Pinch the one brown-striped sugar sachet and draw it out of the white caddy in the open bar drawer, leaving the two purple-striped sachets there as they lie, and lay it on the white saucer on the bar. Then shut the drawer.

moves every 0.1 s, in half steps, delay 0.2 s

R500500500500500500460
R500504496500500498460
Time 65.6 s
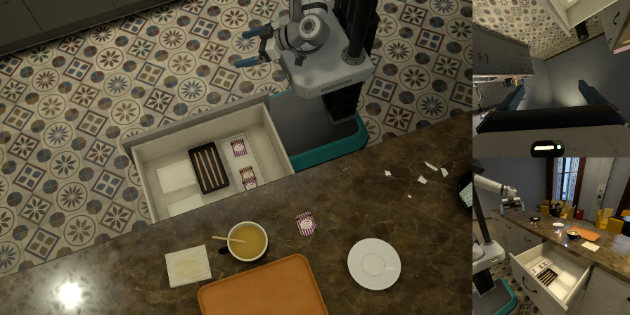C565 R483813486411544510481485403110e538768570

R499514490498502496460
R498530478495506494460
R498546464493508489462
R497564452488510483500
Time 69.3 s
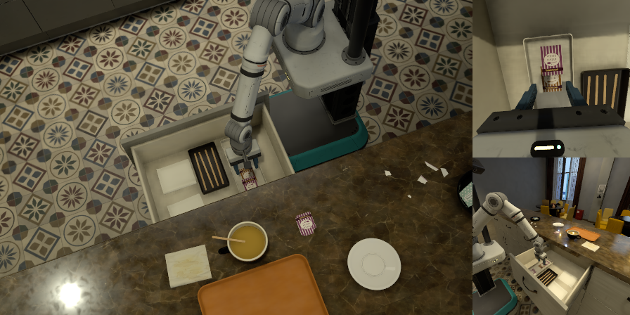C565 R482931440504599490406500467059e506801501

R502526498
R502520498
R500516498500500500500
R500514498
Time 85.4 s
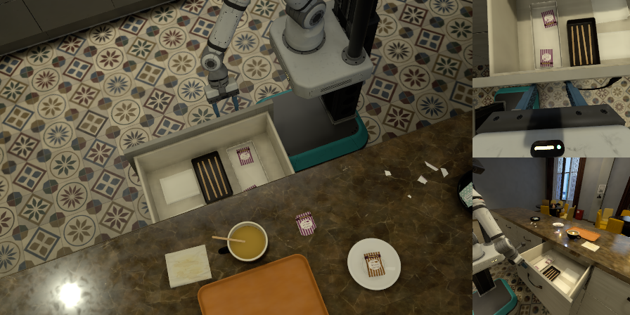C565 R469903474514590459406500466059e505778538

R536498400
R534498400
R534498400
R536500398
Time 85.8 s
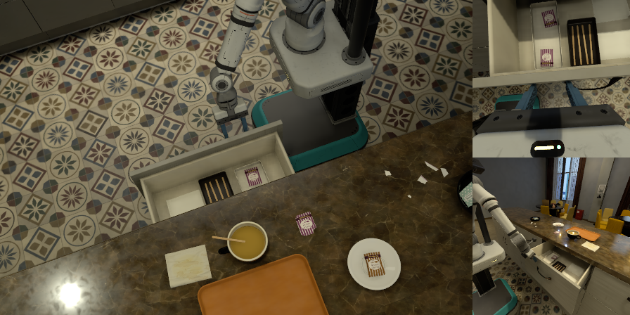C565 R477903453515590459406500466059e507782527

R536500398
R534500400
R534500404
R533500408
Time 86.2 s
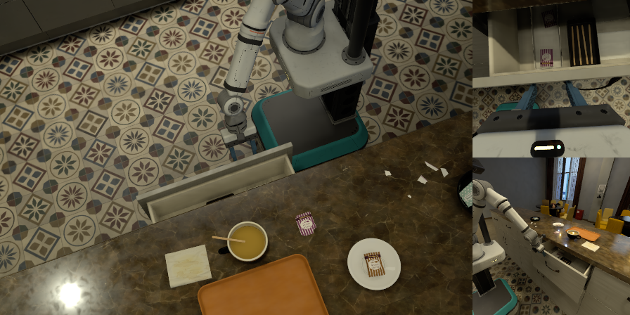C565 R484903434515590459406500466059e509788516

R528500421
R521500435
R517500452
R512498463
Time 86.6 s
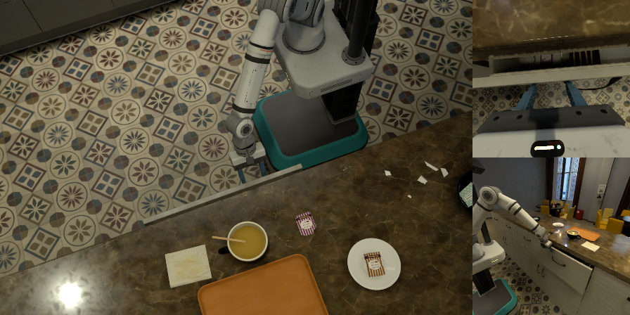C565 R491903414515590459406500466059e512794506

R509498473
R506500483
R503500492
hold
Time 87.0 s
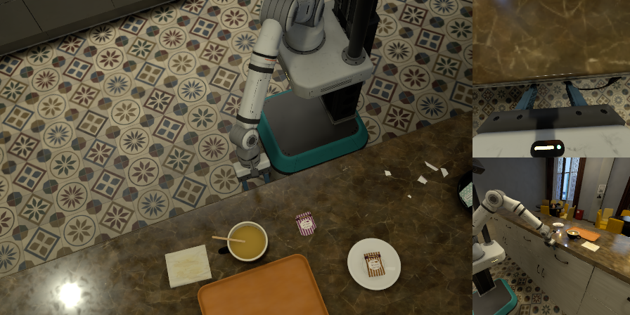C565 R493903408515590459406500466059e512797503

hold
hold
R495498511
R492494523502502500500
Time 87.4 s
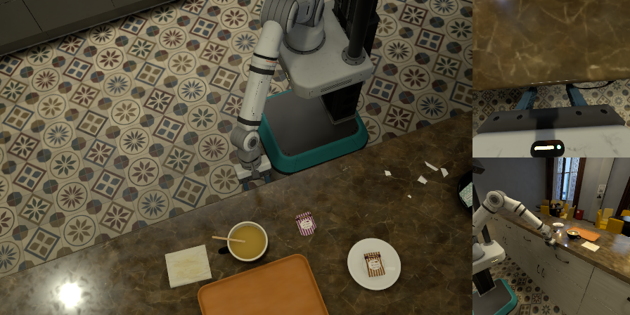C565 R493903407515590459406500466059e513797503

R484486544504500502500
R480478560506500501500
R474462575508500503500
R472446581510500503500
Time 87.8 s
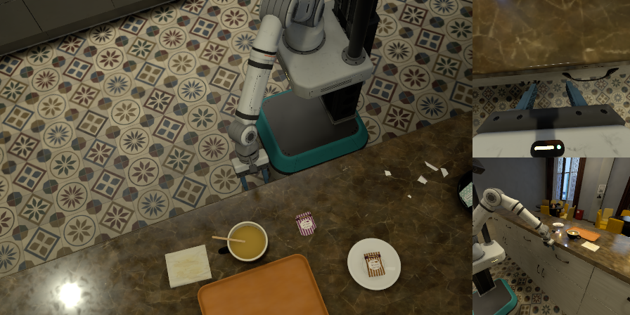C565 R490900416514591461406500467059e512792508

R475442573510500503500
R480448556
R488464537504500502500
R492476523504500502500
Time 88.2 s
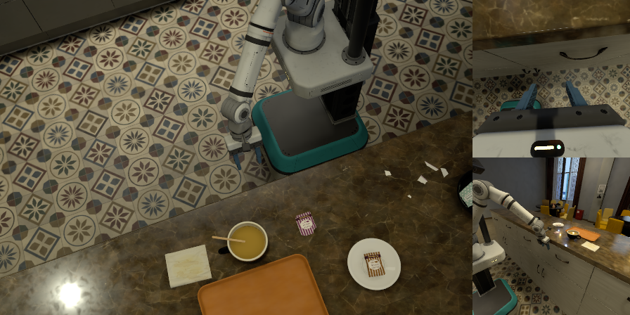C565 R485889431512593466406500467059e514783520

hold
hold
R500500500
hold
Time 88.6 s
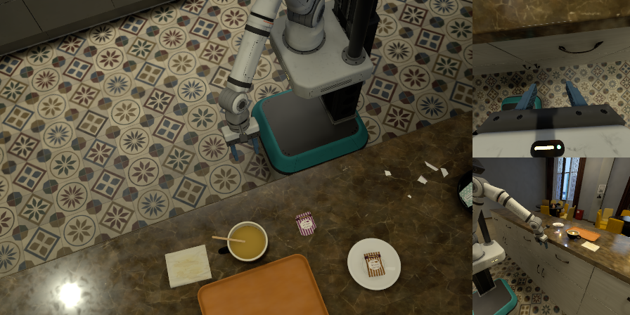C565 R484886434511594468406500467059e514782523

hold
hold
hold
hold
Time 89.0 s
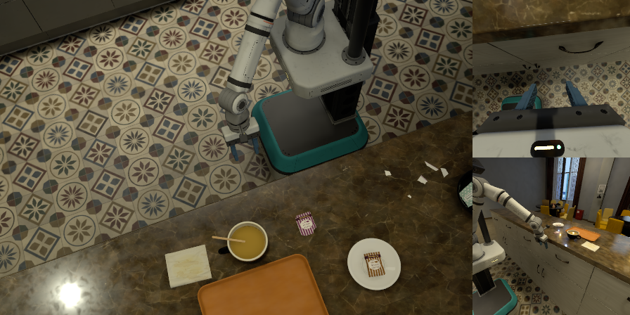C565 R484886434511594468406500467059e514782523

hold
hold
hold
hold
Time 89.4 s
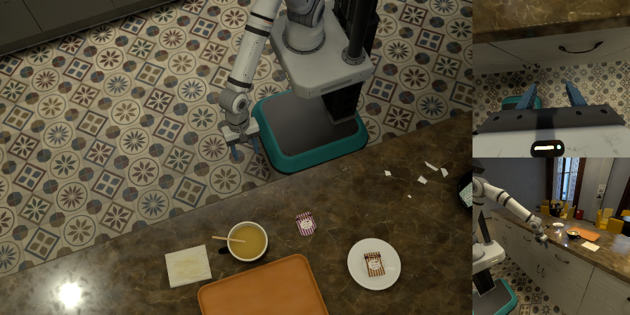C565 R484886434511594468406500467059e514782523

done
